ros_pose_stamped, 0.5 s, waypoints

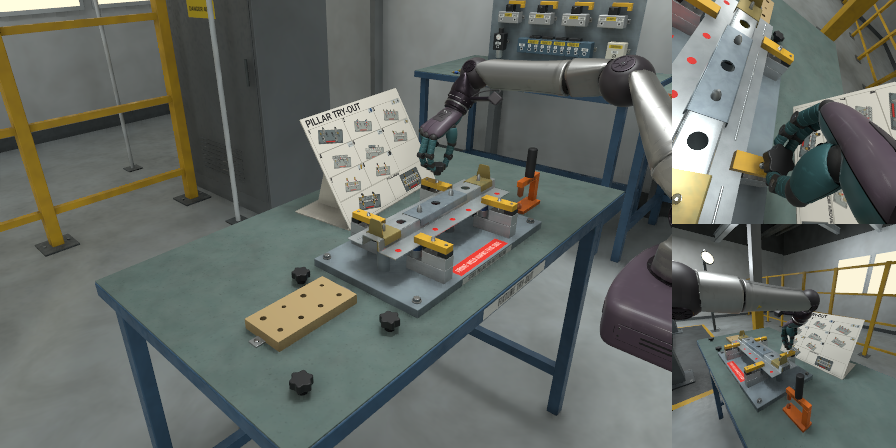R 660 -126 129, 1 1 -100, 26 97 1, 29, tips 15 25 124, 23 69 125, 6 69 125, -10 43 56, -22 42 51. Base. Camera -56 916 591, 65 -62 -45, -70 -71 -4
pose: {position: {x: 0.6598, y: -0.1262, z: 0.1289}, orientation: {x: 0.132, y: 0.991, z: 0.004, w: 0.005}}
gripper: {position: 0.0288}
thumb: {thumb_x: 0.0151, thumb_y: 0.0250, thumb_z: 0.1240}
index: {index_x: 0.0233, index_y: 0.0688, index_z: 0.1252}
middle: {middle_x: 0.0057, middle_y: 0.0688, middle_z: 0.1250}
ring: {ring_x: -0.0099, ring_y: 0.0432, ring_z: 0.0558}
little: {little_x: -0.0220, little_y: 0.0417, little_z: 0.0511}
base: {forward: 0.0000, left: 0.0000, turn_left: 0.000}

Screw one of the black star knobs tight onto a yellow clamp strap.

pose: {position: {x: 0.6587, y: -0.1250, z: 0.1186}, orientation: {x: 0.130, y: 0.991, z: 0.005, w: 0.003}}
gripper: {position: 0.0143}
thumb: {thumb_x: 0.0173, thumb_y: 0.0511, thumb_z: 0.1155}
index: {index_x: 0.0218, index_y: 0.0540, index_z: 0.1212}
middle: {middle_x: 0.0054, middle_y: 0.0552, middle_z: 0.1201}
ring: {ring_x: -0.0100, ring_y: 0.0435, ring_z: 0.0556}
little: {little_x: -0.0214, little_y: 0.0413, little_z: 0.0511}
base: {forward: 0.0002, left: -0.0004, turn_left: 0.000}
